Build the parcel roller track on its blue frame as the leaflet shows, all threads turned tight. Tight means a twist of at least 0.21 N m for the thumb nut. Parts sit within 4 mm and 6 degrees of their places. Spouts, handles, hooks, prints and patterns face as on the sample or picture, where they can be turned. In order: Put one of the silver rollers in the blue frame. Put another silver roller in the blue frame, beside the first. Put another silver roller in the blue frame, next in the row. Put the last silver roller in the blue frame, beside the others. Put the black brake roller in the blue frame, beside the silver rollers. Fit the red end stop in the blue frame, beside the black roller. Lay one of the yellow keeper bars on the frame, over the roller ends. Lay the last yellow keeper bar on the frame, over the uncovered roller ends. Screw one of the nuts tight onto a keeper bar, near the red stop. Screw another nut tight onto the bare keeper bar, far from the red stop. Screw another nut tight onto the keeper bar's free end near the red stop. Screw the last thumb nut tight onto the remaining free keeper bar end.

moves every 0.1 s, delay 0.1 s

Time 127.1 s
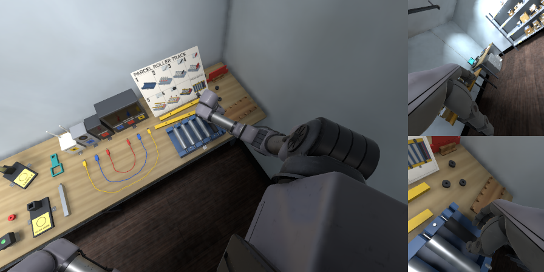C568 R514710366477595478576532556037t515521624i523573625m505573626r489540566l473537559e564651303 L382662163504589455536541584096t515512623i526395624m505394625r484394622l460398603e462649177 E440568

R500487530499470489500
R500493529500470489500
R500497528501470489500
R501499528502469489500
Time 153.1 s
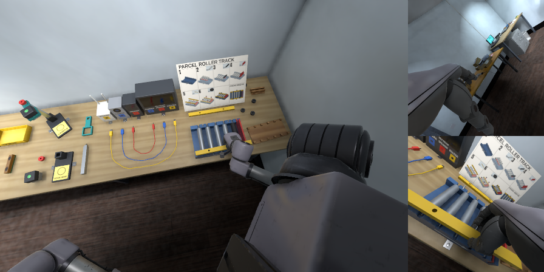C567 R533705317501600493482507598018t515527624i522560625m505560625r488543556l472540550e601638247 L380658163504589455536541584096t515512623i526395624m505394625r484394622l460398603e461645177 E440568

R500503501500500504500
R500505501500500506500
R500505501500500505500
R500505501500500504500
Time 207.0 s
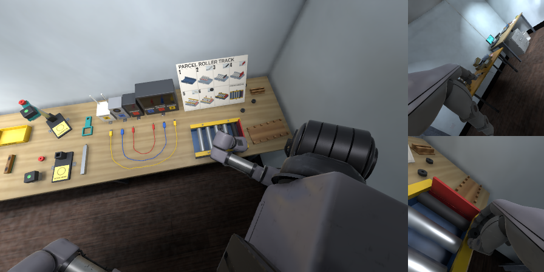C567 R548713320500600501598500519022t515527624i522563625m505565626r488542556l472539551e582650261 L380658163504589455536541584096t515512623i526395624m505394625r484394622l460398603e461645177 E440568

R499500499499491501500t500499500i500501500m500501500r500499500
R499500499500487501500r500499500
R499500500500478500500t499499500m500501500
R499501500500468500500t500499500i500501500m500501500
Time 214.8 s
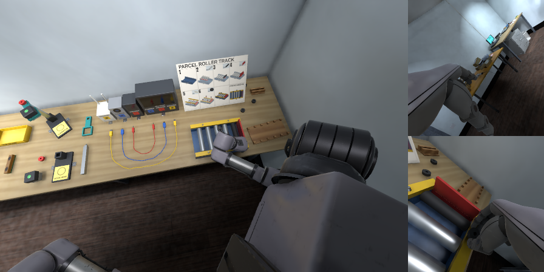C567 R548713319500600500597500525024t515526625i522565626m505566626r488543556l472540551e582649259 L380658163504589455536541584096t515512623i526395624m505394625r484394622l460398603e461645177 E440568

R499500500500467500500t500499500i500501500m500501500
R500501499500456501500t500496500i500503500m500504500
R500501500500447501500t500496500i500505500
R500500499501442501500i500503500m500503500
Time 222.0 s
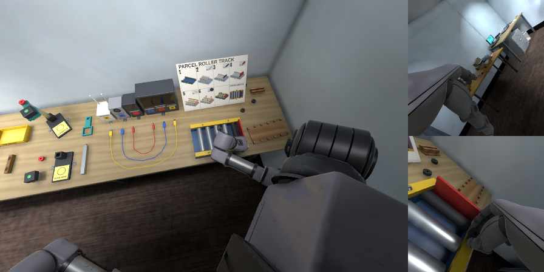C567 R548713320500600500597500525024t516527625i522565626m505566626r488543556l472540550e582649260 L380658163504589455536541584096t515512623i526395624m505394625r484394622l460398603e461645177 E440568

R500500499500469500500i500501500m500501500
R500500499500458501500t500496500i500504500m500504500
R500500500500449501500t500495500i500505500m500504500r500498504l500499504
R501500499501445500500r500497506l501498505
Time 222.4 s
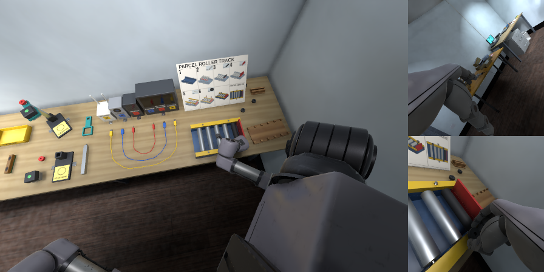C567 R547713320500600499578500563027t515525624i522567625m505568626r488543556l472540550e588646252 L380658163504589455536541584096t515512623i526395624m505394625r484394622l460398603e461645177 E440568

R500500499501444501500t500499500r500498507l501498506
R500500499500443501500t500501500r500499506l500499505
R500500499500443501500r500500504
R500500499500444501500l500500502
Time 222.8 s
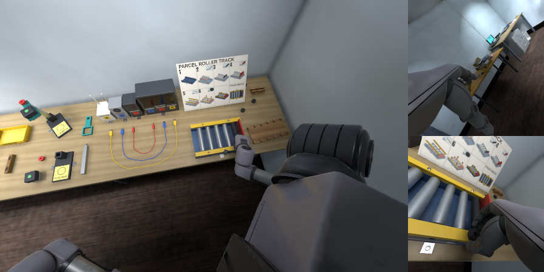C567 R547713319501600500509500600034t515522624i523571625m505571626r489540564l473538557e605635248 L380658163504589455536541584096t515512623i526395624m505394625r484394622l460398603e461645177 E440568

R500500499500444501500
R501499500500448501500
R501499499499453501500
R500499499499455501500
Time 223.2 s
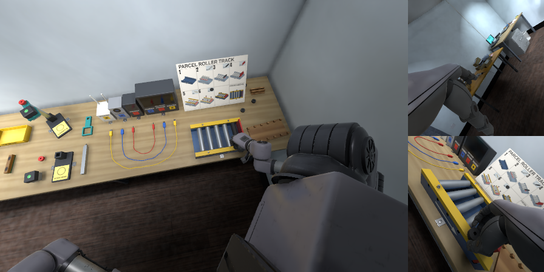C567 R547713319501600500437500577033t515523624i523571625m505571626r489540566l473538559e621623262 L380658163504589455536541584096t515512623i526395624m505394625r484394622l460398603e460645177 E440568

R500499500500458501500
R501500501500460501500
R501500501499460500500
R501500500499460500500
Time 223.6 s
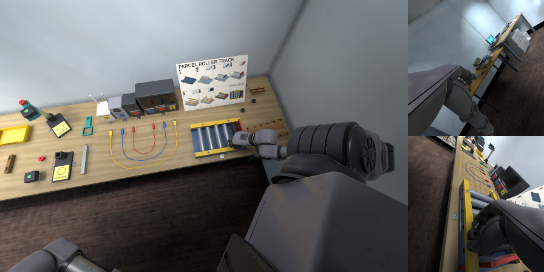C567 R548713319500600501404500526033t515523624i523571625m505571626r489540566l473538559e627615282 L380658163504589455536541584096t515512623i526395624m505394625r484394622l460398603e461645177 E440568

R500499500499459500500
R501500500499456499500
R500499500499454499500
R500498500499449500500
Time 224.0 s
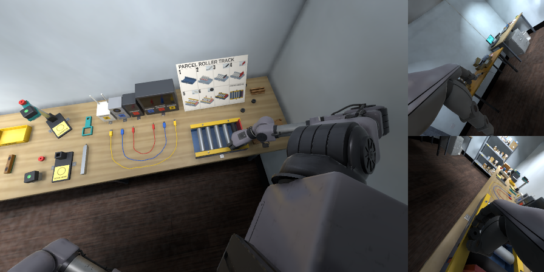C567 R548713319500600501405501469033t515523624i523571625m505571626r489540566l473538559e623607306 L380658163504589455536541584096t515512623i526395624m505394625r484394622l460398603e461645177 E440568

R500499500499446500500
R500499500499447500500
R500500500499452499500
R501500501499467498500
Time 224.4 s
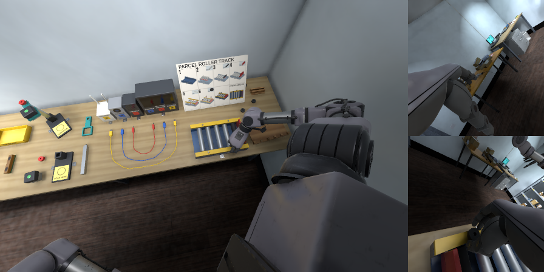C567 R548713318499600501451500413033t515523624i523571625m505571626r489540566l473538559e614615311 L380658163504589455536541584096t515512623i526395624m505394625r484394622l460398603e461645177 E440568

R501500501499484498500
hold
hold
Ri500501500m500499499
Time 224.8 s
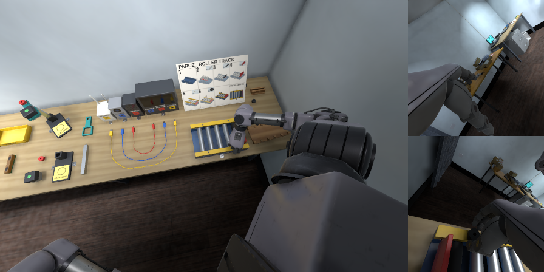C567 R548713319500600500479500402033t515523624i523571625m505571626r489540566l473538559e609623308 L380658163504589455536541584096t515512623i526395624m505394625r484394622l460398603e461645177 E440568

R500500500500503500500t500504500i500497500m500495499
R500500501500505500500t500505500i500496500m500495500
R501500501501508500500m500496500
R500500500500512500500t500499500i500496500m500496500
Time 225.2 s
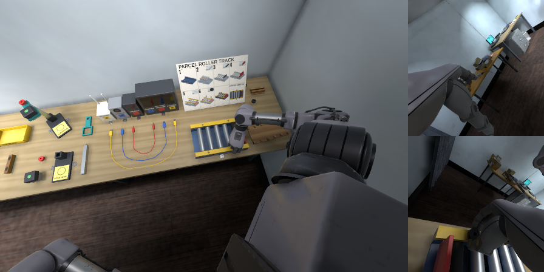C567 R548713319500600500475500403026t515526624i522568625m505566625r489540566l473538559e609622309 L380658163504589455536541584096t515512623i526395624m505394625r484394622l460398603e461645177 E440568

R500500499500522500500i500496500m500499500
R500500499500532500500i500496500m500501500
R500500500500544500500i500496500
R499500500500552500500t500507499i500498500m500496499
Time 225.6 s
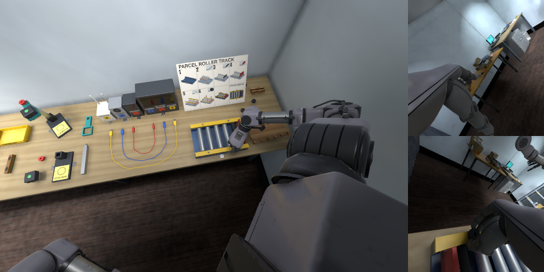C567 R548713318500600500442500419026t515524624i522564625m505567625r489540566l473538559e614615311 L380658163504589455536541584096t515512623i526395624m505394625r484394622l460398603e461645177 E440568

R499500501501548501500t501518496i500494498m500490497r500500498l500500498
R499500501501540501500t503527491i499488495m500486494r500500497
R499500500501535501500t504527490i499486495m500487494r500500497l500500497
R499500501501534501500t503518494i499491497m500490496r500500497
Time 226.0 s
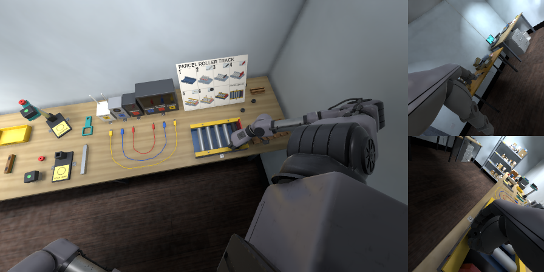C567 R548713318500600500405500470021t514528624i522564625m505565625r489540563l473538557e622606308 L380658163504589455536541584096t515512623i526395624m505394625r484394622l460398603e460645177 E440568

R499499501501534500500t502517495m500491497r500500497l500500498
R499500501500534500500r500500497l500500498
R499500501501534500500t502519494m500490496r500501497l500500498
R499500501501534500500t503520494i499490497m500489496r500501497l500501498
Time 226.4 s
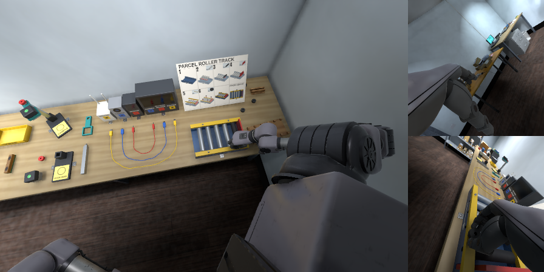C567 R548713318500600499402500518021t514528624i522564625m505565625r489540559l473538555e627612289 L380658163504589455536541584096t515512623i526395624m505394625r484394622l460398603e461645177 E440568

R499500501501534500500t503522492i499489496m500488495l500501498
R500500502501534500500t505524492i499489496m500487495r500501498l500501498
R500499502501534500500t505525491i499488496m500486494
R500499503501534500500t506525491r500501499l500501499
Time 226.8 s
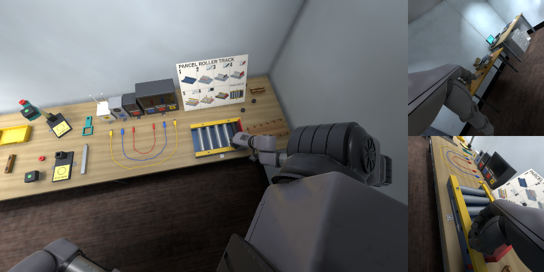C567 R547713318500600500421500561020t513529624i522562624m505565625r488542556l473539552e625619270 L380658163504589455536541584096t515512623i526395624m505394625r484394622l460398603e461645177 E440568

R501499503501526500500r500501499
R502499503501517500500i499490497l500501499
R502499503500513499500
R502499502500512499500
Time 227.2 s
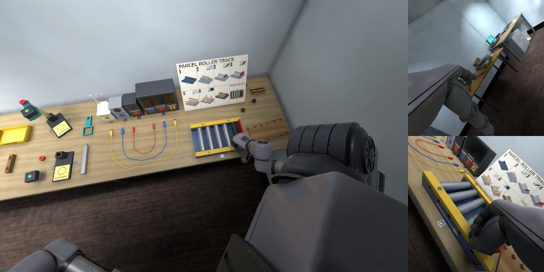C568 R547713318499600500445499584019t512529624i522561624m505565625r488543555l472540551e620624261 L380658163504589455536541584096t515512623i526395624m505394625r484394622l460398603e461645177 E440568

R503499502500512499500
R501500501500500500500t508526491i499492497
hold
hold
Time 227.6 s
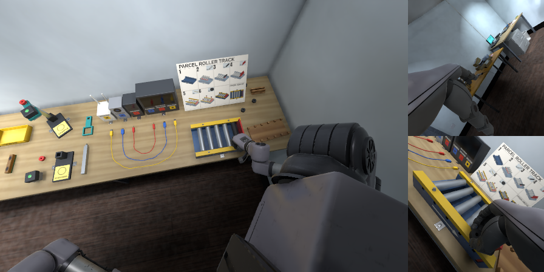C568 R547713318499600500451500587019t513529624i522561624m505565625r488543555l472540551e618626258 L380658163504589455536541584096t515512623i526395624m505394625r484394622l460398603e461645177 E440568

hold
hold
R501499501500505500500
R501499501500510500500t508525491m500485494
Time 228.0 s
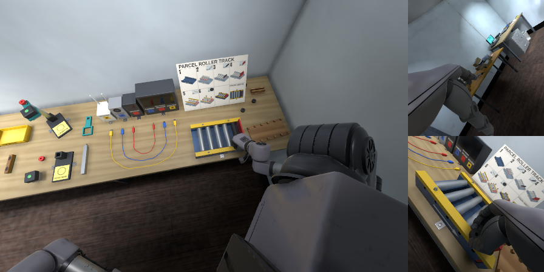C567 R546713318499600500451500587019t513529624i522561624m505565625r488543555l472540551e619626258 L380658163504589455536541584096t515512623i526395624m505394625r484394622l460398603e461645177 E440568

R501500501500512499500
R502500502500511499500
R502499501500508500500
R502499501
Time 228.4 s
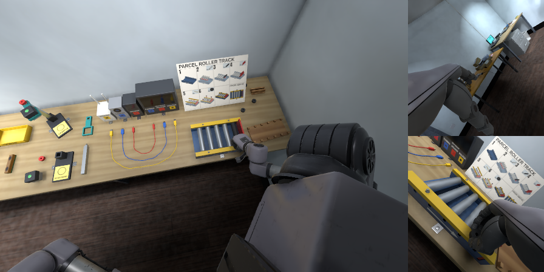C567 R546713318499600500463500593019t513529624i522560624m505566625r488543555l472540551e616628255 L379658163504589455536541584096t515512623i526395624m505394625r484394622l460398603e461645177 E440568

hold
hold
R501500501500500500500
hold
Rt509526491m500484493
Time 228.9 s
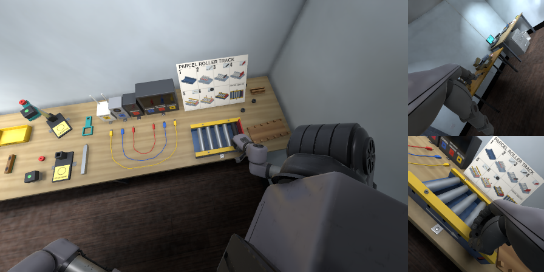C567 R546713318499600500464499593019t513529624i522560624m505566625r488543555l472540551e616628255 L380658163504589455536541584096t515512623i526395624m505394625r484394622l460398603e461645177 E440568

hold
R500500500500500500500
hold
hold
hold
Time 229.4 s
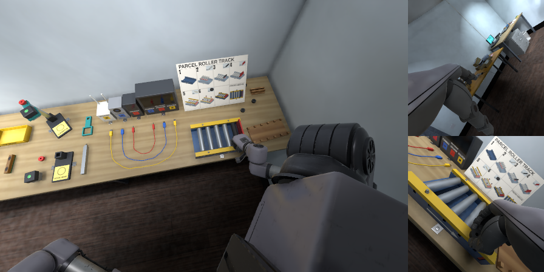C567 R546713318499600500463499593019t514529624i522560624m505566625r488543555l472540551e616628254 L380658163504589455536541584096t515512623i526395624m505394625r484394622l460398603e461645177 E440568

Rt507518494i500495498m500488495
Rt502505499i500499500m500496499
Rt500499500i500501500m500501500
hold
Ri500501500m500501500
Rt501500500i500501500
